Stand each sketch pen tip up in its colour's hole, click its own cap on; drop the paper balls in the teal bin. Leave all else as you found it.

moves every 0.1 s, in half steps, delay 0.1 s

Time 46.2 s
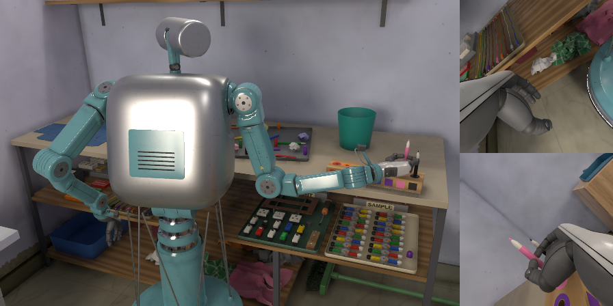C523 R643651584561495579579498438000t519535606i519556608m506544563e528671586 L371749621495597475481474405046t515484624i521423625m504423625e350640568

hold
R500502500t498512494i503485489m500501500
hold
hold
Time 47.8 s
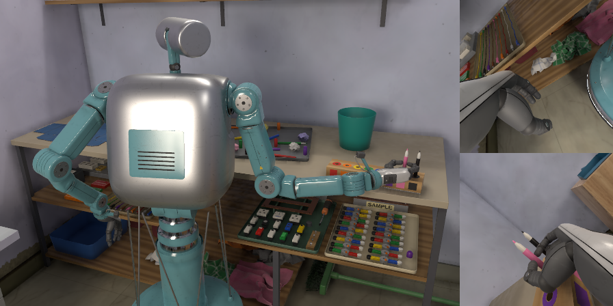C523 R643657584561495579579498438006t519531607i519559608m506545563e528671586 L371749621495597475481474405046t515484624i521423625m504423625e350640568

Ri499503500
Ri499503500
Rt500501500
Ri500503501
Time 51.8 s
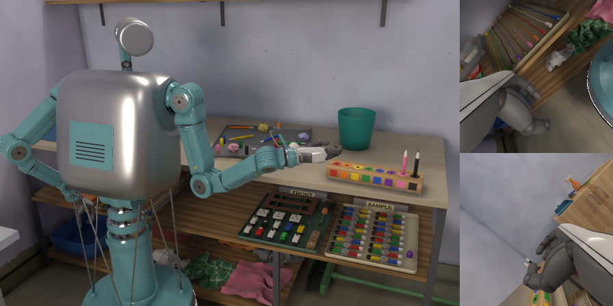C523 R577631568577495564564498423012t517528606i518566608m506544574e472672591 L330749658490597476462474411046t515484624i521423625m504423625e299640611

R496510543489480513500
R496510549485476514500
R497512554483472513500
R498514556483470513500
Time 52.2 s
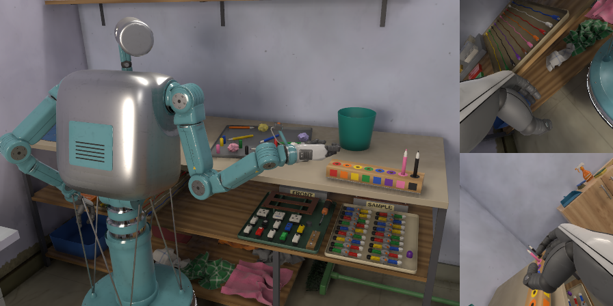C523 R576633577567506574574498433012t517528606i518566608m506544574e471672586 L330749658490597476462474411046t515484624i521423625m504423625e298640611

R497512554480470515500
R497512552481472513500
R495510551480472510500
R496512551480470510500
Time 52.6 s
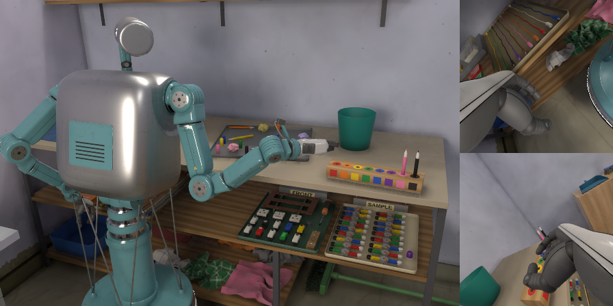C523 R574637591546524585588498453012t517528606i518566608m506544574e473668576 L330749658490597476462474411046t515484624i521423625m504423625e298640611

R494510549478470509500
R494510549478472509500
R494510549478472508500
R492512548477470505500
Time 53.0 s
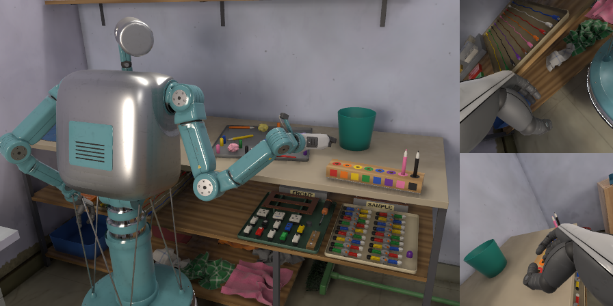C523 R572640600528539588596499470012t517528606i518566608m506544574e477665571 L330749658490597476462474411046t515484624i521423625m504423625e298640611

R493512546477470505500
R491510546478472503500
R491508546477472501500e533480490
R489510547477470501500
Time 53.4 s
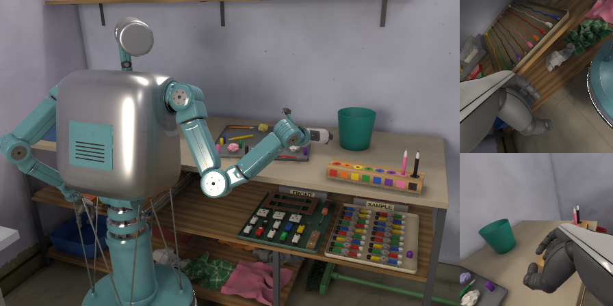C523 R570643612505556582600499495012t517528606i518566608m506544574e485659565 L330749658490597476462474411046t515484624i521423625m504423625e298640611

R489510547477470499500
R487510546477472499500
R485510546478472497500
R485510546479472495500
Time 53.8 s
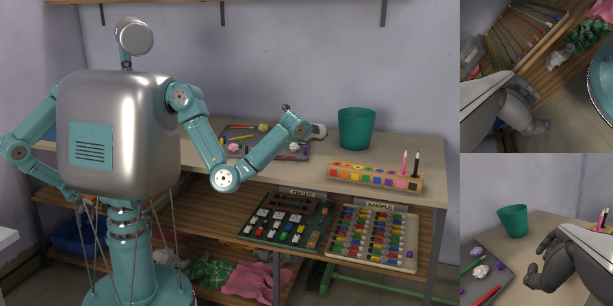C523 R567646620490568572599499514012t517528606i518566608m506544574e491656564 L330749658490597476462474411046t515484624i521423625m504423625e299640611

R483510545479472495500
R483510545479472493500
R481510544478470490500
R479510544478470490500
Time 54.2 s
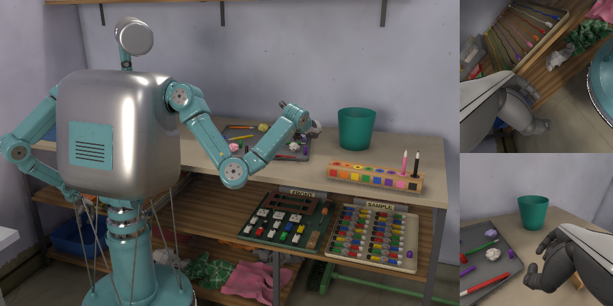C523 R563648629480580557594499535012t517528606i518566608m506544574e498651563 L330749658490597476462474411046t515484624i521423625m504423625e299640611

R477510545480472491500
R477510545480472489500
R477510545481470487500
R475510544484470486500
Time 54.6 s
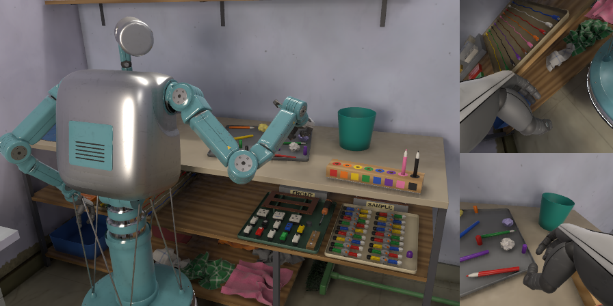C523 R558651638476589538584500555012t517528606i518566608m506544574e504646563 L330749658490597476462474411046t515484624i521423625m504423625e299640611

R473510544484472486500
R473510544484472484500
R471512543484472484500
R469512542487472483500
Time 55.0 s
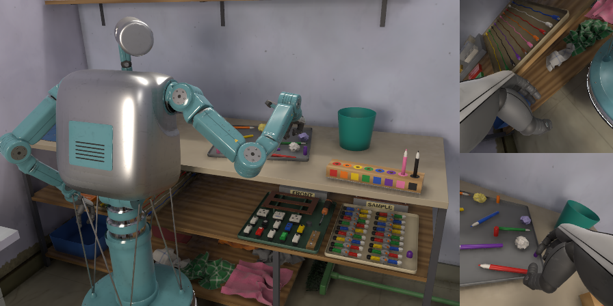C523 R552654647479596521570500572012t517528606i518566608m506544574e511640565 L330749658490597476462474411046t515484624i521423625m504423625e299640611

R468512544487472481500
R466514544487470481500
R466514544489470482500
R464514545489472482500
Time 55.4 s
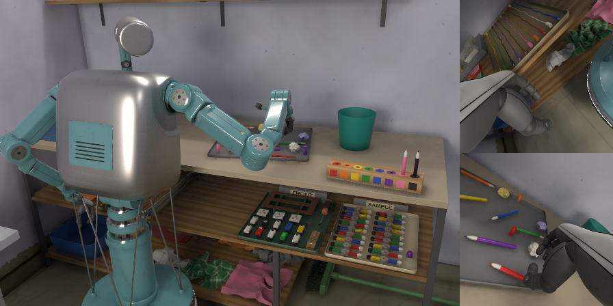C523 R546657656490599507553500585012t517528606i518566608m506544574e516635568 L330749658490597476462474411046t515484624i521423625m504423625e299640611

R464516545492472480500
R462518544492472478500
R463518542494472479500
R463520540496474482500
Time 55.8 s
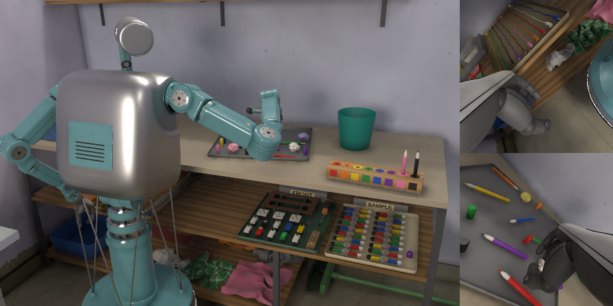C523 R538660665505600498533500594012t517528606i518566608m506544574e522629573 L330749658490597476462474411046t515484624i521423625m504423625e299640611

R467520535497478484500
R473522529498482487500
R483526520499486491500
R490528511500490494500
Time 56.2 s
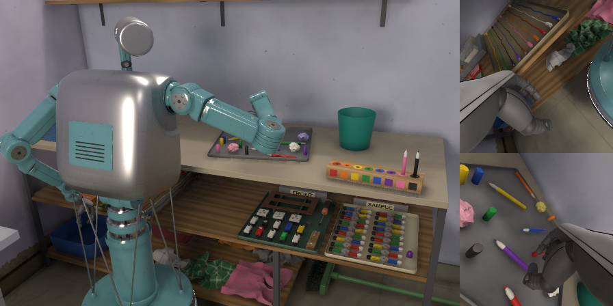C523 R532665674519598497516500599012t517528606i518566608m506544574e525627580 L330749658490597476462474411046t515484624i521423625m504423625e299640611

R496520505
R497508501
hold
hold
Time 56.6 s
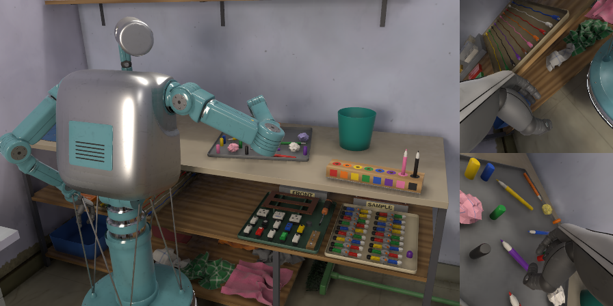C523 R531669675521598498513499599012t517528606i518566608m506544574e525629580 L330749658490597476462474411046t515484624i521423625m504423625e299640611

R498516499
R496530501497500501500
R497534501
R500530500500500500500
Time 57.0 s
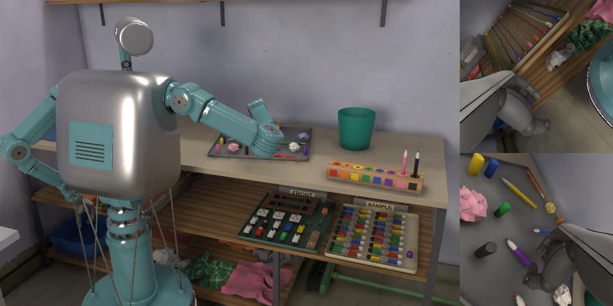C523 R530673675520598497513501599012t517528606i518566608m506544574e524631580 L330749658490597476462474411046t515484624i521423625m504423625e299640611

R501526498
R500518500
R499510502
R500504500
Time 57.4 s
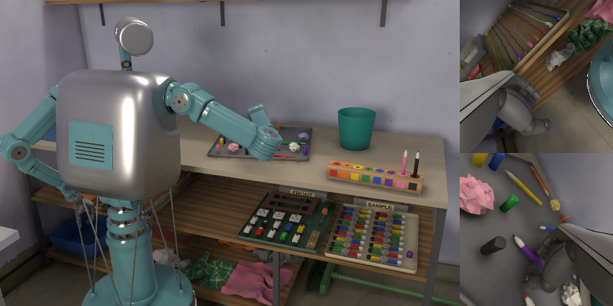C523 R530678675520598497513500599012t517528606i518566608m506544574e523633580 L330749658490597476462474411046t515484624i521423625m504423625e299640611

R500502500
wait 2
Rt500502500i500497500
Rt500505500i500495500
Ri501495500
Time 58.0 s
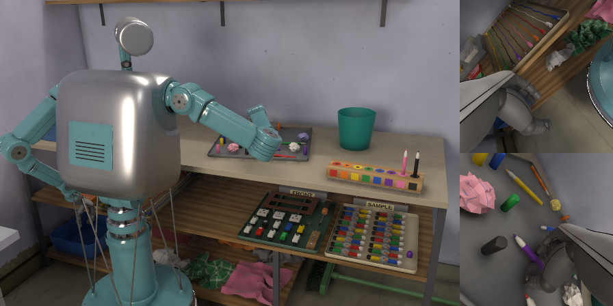C523 R530678675520598497513500599011t517528606i518565608m506544574e522634580 L330749658490597476462474411046t515484624i521423625m504423625e299640611

Ri501495500
Ri501495500
Rt500502500i500495500
Rt500502500i500495500
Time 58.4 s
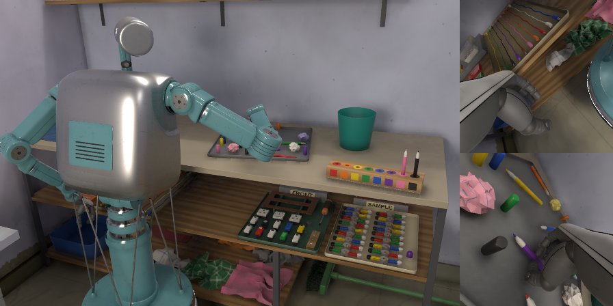C523 R530678675520598497513500599003t517533606i519558608m506544574e522634580 L330749658490597476462474411046t515484624i521423625m504423625e299640611

Rt501499499i500499499
Rt501504497i501495496m500500499
Rt501510495i502491494m500500497
Rt501513493i502488493
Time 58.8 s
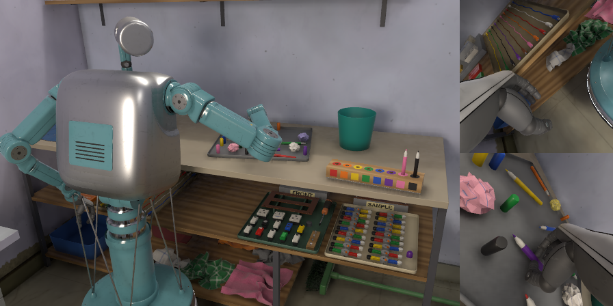C523 R530678675520598497513500599002t518533606i519556607m506544574e522634580 L330749658490597476462474411046t515484624i521423625m504423625e299640611

Rm500500497
Rt501513493i501487492m500500497
Rt502512494m500500497
Rm500500497
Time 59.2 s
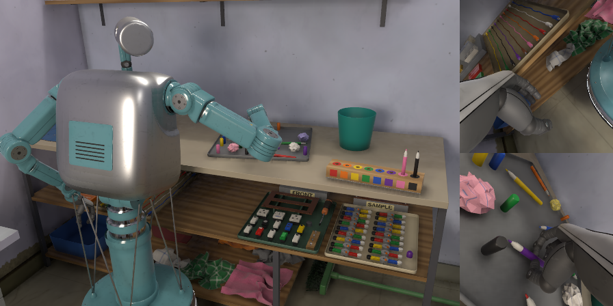C523 R530678675520598497513500599000t517536605i523555607m506544570e522634580 L330749658490597476462474411046t515484624i521423625m504423625e299640611

R500496500t503512494i500486491m500500497
R501474498500502500500
R503450499501506504500m500500497
R503436499503514511500
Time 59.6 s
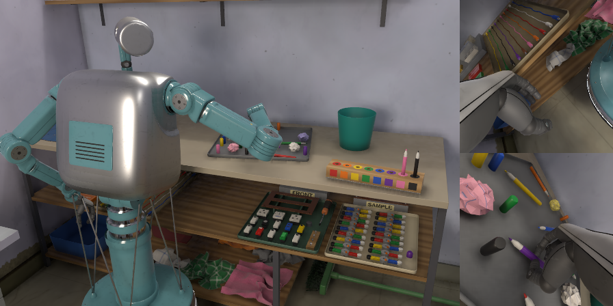C523 R530676675520598497513500599000t517536605i520556608m506544566e523633580 L330749658490597476462474411046t515484624i521423625m504423625e299640611

R507430498503522518500
R508428496504528520500m500501498
R511428493508530522500
R511432491508530522500
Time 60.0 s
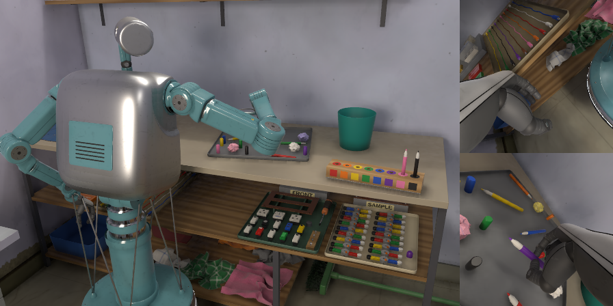C523 R531661674509600497528500596000t517535605i520556608m506544564e526628581 L330749658490597476462474411046t515484624i521423625m504423625e299640611

R514434490508530522500
R516434489510530520500
R517436487512530521500
R520438484513528519500
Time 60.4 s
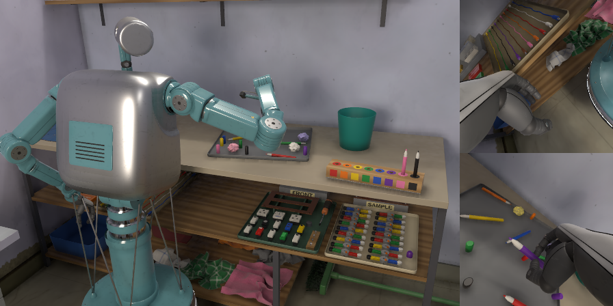C523 R533646672493600504549500587000t517535605i520556608m506545563e527625581 L330749658490597476462474411046t515484624i521423625m504423625e299640611

R523438482513528519500
R524440479513530517500
R527444475516530516500
R530448472516530516500
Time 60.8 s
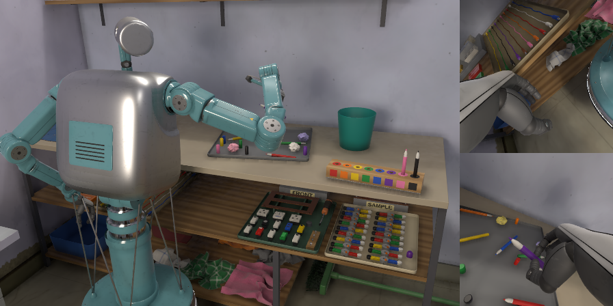C523 R538633669481597517567500575000t517535605i520556608m506545563e527625580 L330749658490597476462475411046t515484624i521423625m504423625e299640611

R535452470516530516500
R539454467518530515500
R542458461519530513500
R546464458520530511500
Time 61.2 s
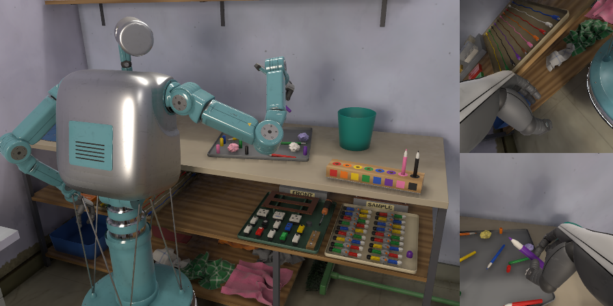C523 R545622663475591535582500558000t517535605i520556608m506545563e525628580 L330749658490597476462474411046t515484624i521423625m504423625e299640611

R548468457520530511500
R549472455520528509500
R551474454520528509500
R554476453521530507500
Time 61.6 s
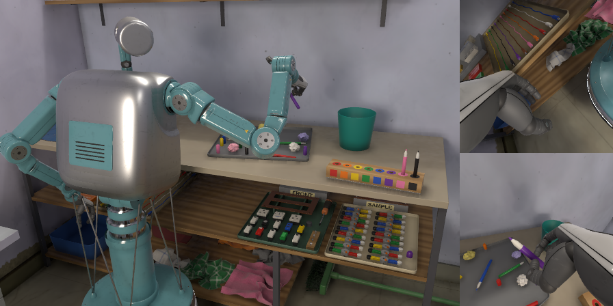C523 R555614654478582553592500539000t517535605i520556608m506545563e523633580 L330749658490597476462475411046t515484624i521423625m504423625e299640611

R554478451521530505500t503512494
R558480448522530503500
R560482446522530503500
R563484445522530503500
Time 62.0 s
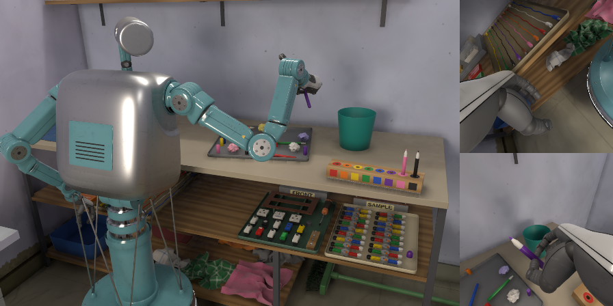C523 R567609644488571570598500517000t518535606i520556608m506545563e520637580 L330749658490597476462475411046t515484624i521423625m504423625e299640611

R563484443521530501500
R566484440522530499500
R569484439522530497500
R574484436522530497500
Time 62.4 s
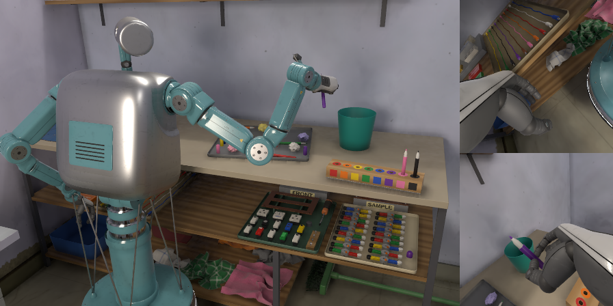C523 R582605631504558582600500495000t518535606i520555608m506545563e519640581 L330749658490597476462475411046t515484624i521423625m504423625e299640611

R577484433522530497500
R580486432521530494500
R580490432519528494500
R580496432517526493500
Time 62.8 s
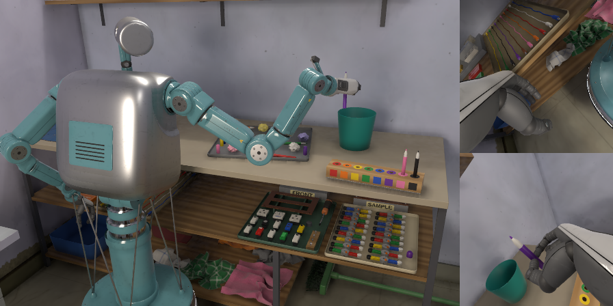C523 R601600615526541587596500471000t518535606i520555608m506545563e520638583 L330749658490597476462475411046t515484624i521423625m504423625e299640611

R580504432517524493500
R579518434515522492500
R578534437513520492500e505492497
R569556445511520493500
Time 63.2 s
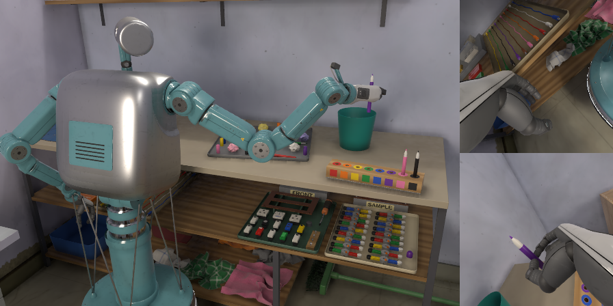C523 R619602601542529586590500456000t518535606i520555608m506545563e522635583 L330749658490597476462475411046t515484624i521423625m504423625e299640611

R556576453511518493500
R543590466509516492500
R532602475508514494500
R521604482508514494500
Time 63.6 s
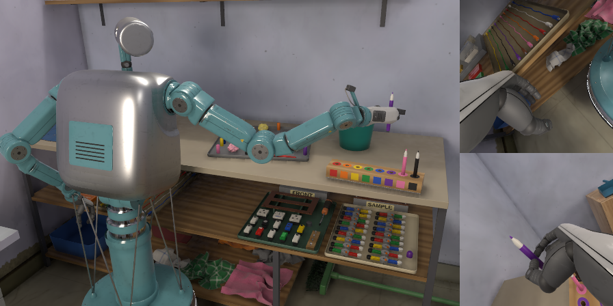C523 R630616592552521583585500447000t518535606i520555608m506545563e521638584 L330749658490597476462475411046t515484624i521423625m504423625e298640611

R515604488506512496500
R508594494505510497500
R506580496505508497500
R503564499
